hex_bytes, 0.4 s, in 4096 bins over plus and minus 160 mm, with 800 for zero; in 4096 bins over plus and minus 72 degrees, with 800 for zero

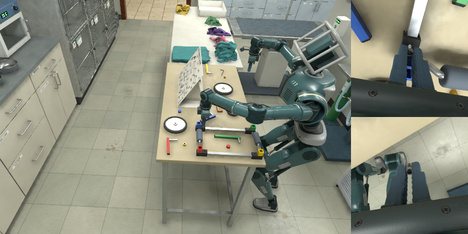R 573 886 1571, 0 100 0, 31 0 95, 8. L 209 1004 1101, 1 100 -3, -4 -3 -100, 8. Base. Camera 1882, 2 66 75, 100 -4 0

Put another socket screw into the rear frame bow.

800800800800800800FFF7FF7FF814800800800FFC800800800
